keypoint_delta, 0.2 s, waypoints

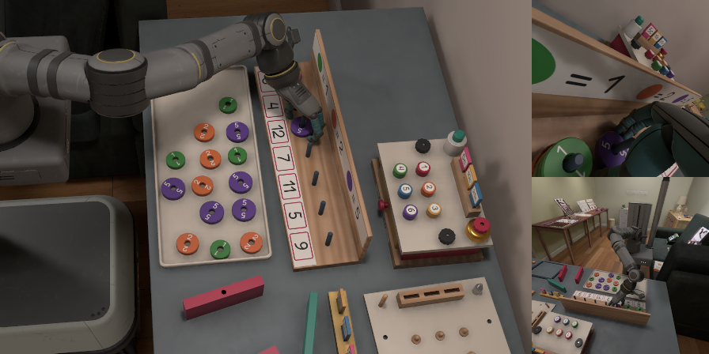R 141 1197 830, 0 100 0, 72 0 -69, 49, tips 13 9 105, 18 70 106, 3 70 105. Base. Camera 1226, 5 86 51, 100 -6 0

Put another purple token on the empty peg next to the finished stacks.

R500500500497501502504501496t500498500i499505499m500502500 B500500500
